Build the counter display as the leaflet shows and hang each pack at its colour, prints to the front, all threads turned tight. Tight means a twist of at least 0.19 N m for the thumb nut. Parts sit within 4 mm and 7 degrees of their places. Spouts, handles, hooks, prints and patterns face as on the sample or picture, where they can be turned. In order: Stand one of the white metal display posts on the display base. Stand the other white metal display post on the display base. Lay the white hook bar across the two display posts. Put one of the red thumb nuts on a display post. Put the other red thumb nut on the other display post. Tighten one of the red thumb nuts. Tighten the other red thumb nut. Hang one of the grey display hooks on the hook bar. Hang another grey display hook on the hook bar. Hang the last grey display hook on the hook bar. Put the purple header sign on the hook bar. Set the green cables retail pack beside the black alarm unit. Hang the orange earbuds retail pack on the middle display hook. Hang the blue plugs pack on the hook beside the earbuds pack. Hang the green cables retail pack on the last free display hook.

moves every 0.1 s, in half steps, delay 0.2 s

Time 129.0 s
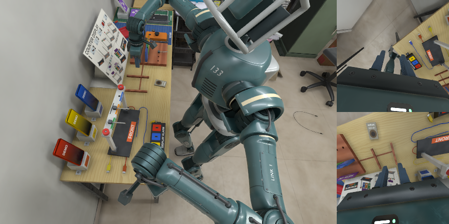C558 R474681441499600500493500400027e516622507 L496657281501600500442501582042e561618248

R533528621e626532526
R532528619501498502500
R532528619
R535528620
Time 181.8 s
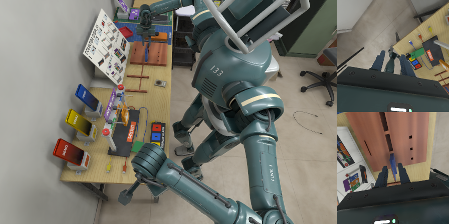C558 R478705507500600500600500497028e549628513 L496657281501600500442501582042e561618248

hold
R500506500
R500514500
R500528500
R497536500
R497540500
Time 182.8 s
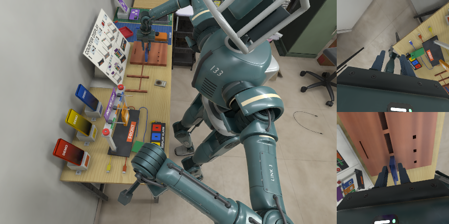C558 R478715506501600500600499498028e544627513 L496657281501600499442501582042e561618248

hold
R500500500500500500497
hold
R500500500500500500497
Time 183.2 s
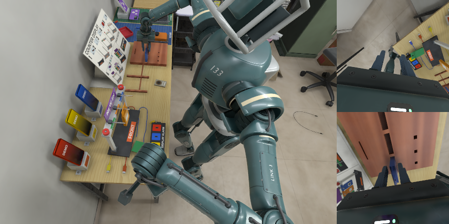C558 R478716507501600500600499497025e544627513 L496657281501600500442501582042e561618248

hold
R500500500500500500497
hold
R500500500500500500497
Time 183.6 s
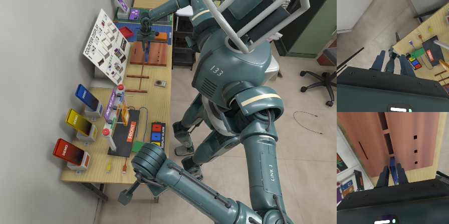C558 R478716507501600500600499497019e544627513 L496657281501600500442501582042e561618248

hold
R500500500500500500497
hold
R500500500500500500497
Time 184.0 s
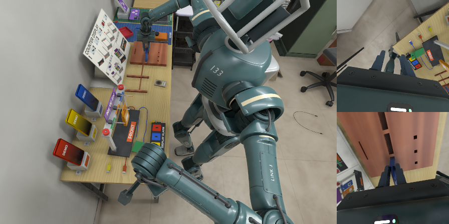C558 R478716507501600500600499497013e544627513 L496657281501600500442501582042e561618248

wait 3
R500476500e516504501
R502454499500498500500e526508500
R503440490500494500500
R501438479500486500500
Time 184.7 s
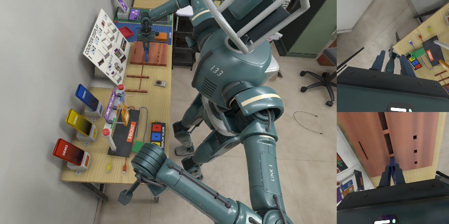C558 R477714507501600500600499497013e545627513 L496657281501600499442501582042e561619248

R501456462500474500500
R500474444500462500500
R500480422500448500500
R501478403500436500500
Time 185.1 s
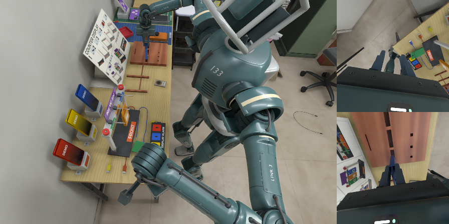C558 R478702502500600500600500508013e549628513 L496657281501600499442501582042e561619248

R500474389500426500500e463500498
R502472382500422500500e452502497
R500472383500422500500e441498495
R500472383500420500500
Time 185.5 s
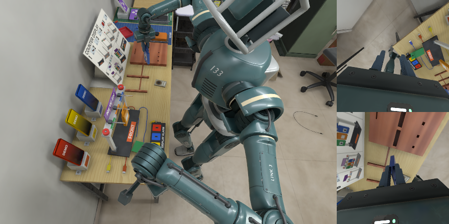C558 R478698482500600500586500552013e544627513 L496657281501600499442501582042e561619248

R502472382500420500500
R502472382500422500500
R502472382499422498500
R500472383499422498500
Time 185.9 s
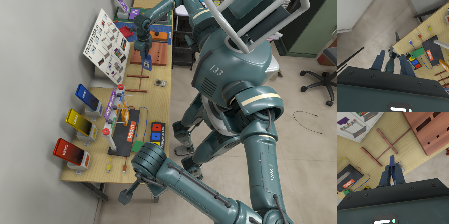C558 R478691454500600501535499594013e523625510 L496657281501600499442501582042e561618248

R499472382500422500500
R501472380498422501500e391476425
R502472382498422501500e399470416
R500470383500422500500e405472404
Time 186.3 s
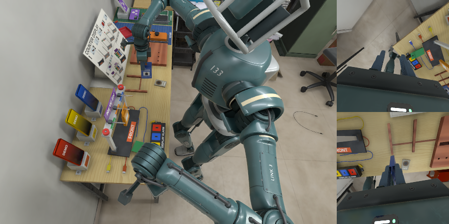C558 R478685428500600501477499597013e499621497 L496657281501600499442501582042e561618248

R501470380500420500500e413478395
R502472382498422501500e428478391
R502472385497422500500e441480389
R500474393499428498500e455484396
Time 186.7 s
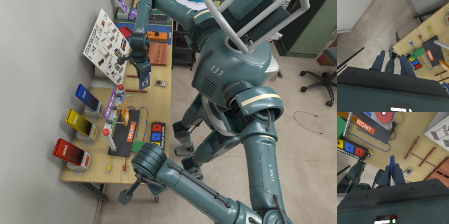C558 R478679407500600501432499573013e484617481 L496657281501600499442501582042e561618248

R502478408500438500500
R499488427498450501500
R495510451498466501500
R488530469498478501500
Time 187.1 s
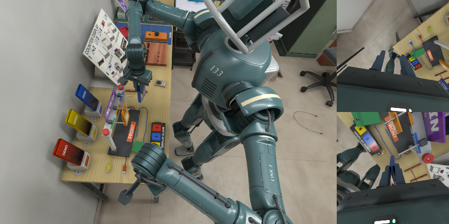C558 R478674382500600501403500524013e473613455 L496657281501600499442501582042e561619248

R485544487
R483548498
R488536501500500500500
R496516501
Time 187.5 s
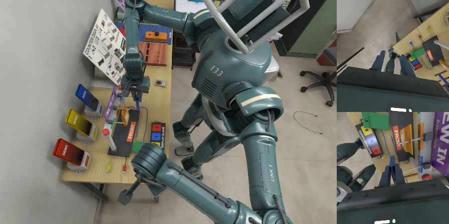C558 R475681376500600500401500511013e471618451 L496657281501600499442501582042e561619248

hold
R500500500
hold
hold
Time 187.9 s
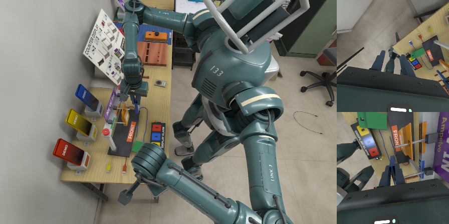C558 R474684376500600500401500511013e471619451 L496657281501600500442501582042e561619248

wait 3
R496500501
R491500502
R487502500502502499500
R483502501
R481502502502500499500
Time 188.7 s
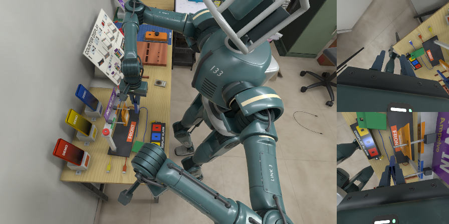C558 R473684376500600500401500511013e471619451 L496657281501600500442501582042e561619248

R480502503
R481502502e500512503
R486502501e499526506
Re500524503
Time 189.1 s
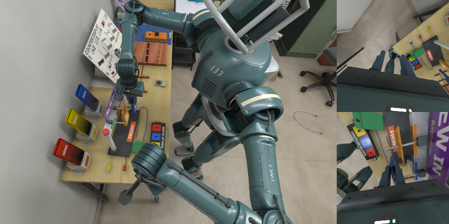C558 R469685377501600501401500511013e471620451 L496657281501600500442501582042e561619248

hold
hold
R500498500
R500500500500500500510
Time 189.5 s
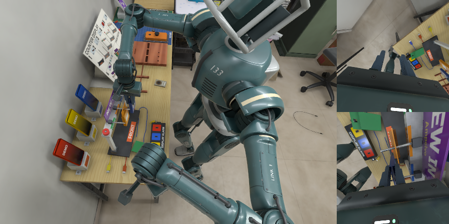C558 R468685377500600501401500511013e471623451 L496657281501600500442501582042e561618248

hold
R500500500
hold
R500498500
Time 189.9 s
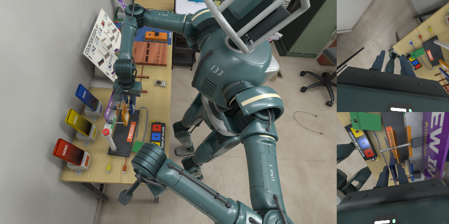C558 R468685377500600501401500511023e471623451 L496657281501600500442501582042e561618248

R500486500
R500472500
R501446502
R503426500
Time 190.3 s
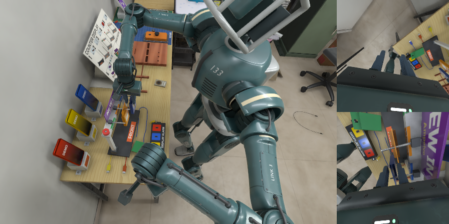C558 R468682377500600501401500511023e471622451 L496657281501600500442501582042e561618248

R510416500
R516418498
R520424497
R522434498
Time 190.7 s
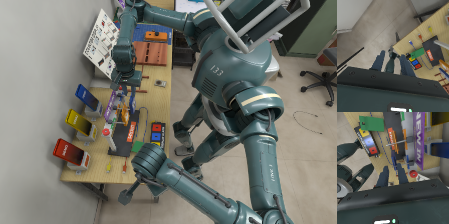C558 R469667377500600501401500511023e471616451 L496657281501600500442501582042e561618248

R514458499
R507478499
hold
R500498500
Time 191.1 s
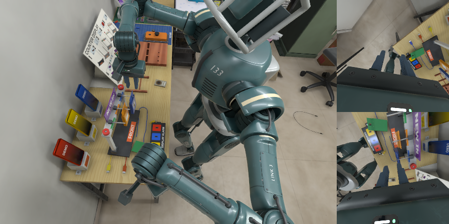C558 R472655376500600501401500511023e472610450 L496657281501600500442501582042e561618248

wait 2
R500502500500506500505 L500504503501498502485
R498504501500514500500 L501508507502496503500
R498506504500526500500 L500516513506496508500
R498508504502538499500 L500522520509494511500
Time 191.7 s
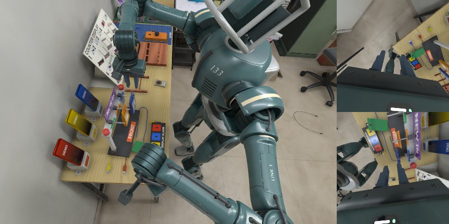C558 R472655376500600501401500513023e472609450 L496658282500600500442500581041e562618248

R499510506502554499500 L501530527514490515500
R498512507500566500500 L499538534518488519500
R496514508500574500500 L499544538519486521500
R496516508502578499500 L500544543520486522500
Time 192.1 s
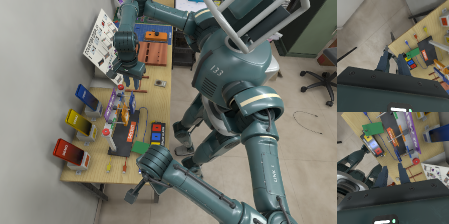C558 R472657377501600501411500546028e472610452 L496663287490599508437488577027e568621247

R496516508502580499500e503496508 L500546543521484524500
R496514508502580499500e505492509 L500548543522484526500
R496514508502580499500 L500546543521486524500
R496516508502580499500 L499546544521486524500
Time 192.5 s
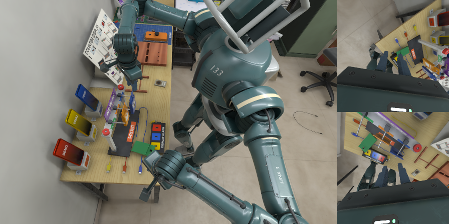C558 R471660379502600501450500587028e473609454 L496673295473594520433466566027e577625247

R496516508502580499500 L498546542521484524500
R497514510503580500500 L499544541522484526500
R499514508501580502500 L501542540522484526500
R498514507500580500500 L501542540521484524500
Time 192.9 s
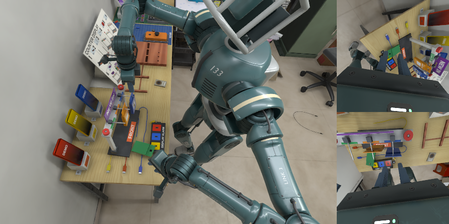C558 R471663381503600501507499600028e473609456 L495683304454584530434445552027e584626247

R495514506502572499500e503494508 L500536536519486521500
R495514506502564499500 L499532531516490521500
R496510505500560500500 L499532528515490519500
R499510506500556500500 L499530528515490516500
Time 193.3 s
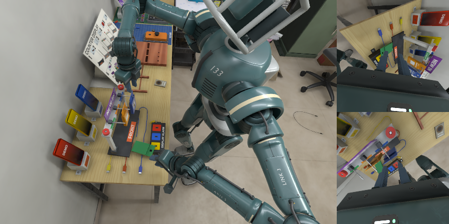C558 R470666383503600501554498584028e474609457 L495691311439571535439430537027e585628248

R499510506502554499500 L498528527515490516500
R496512505502556499500 L498528527515488519500e490542503
R496512505502562499500 L499530528516488521500e495558509
R498512507501564502500 L502534532518486519500e495568514
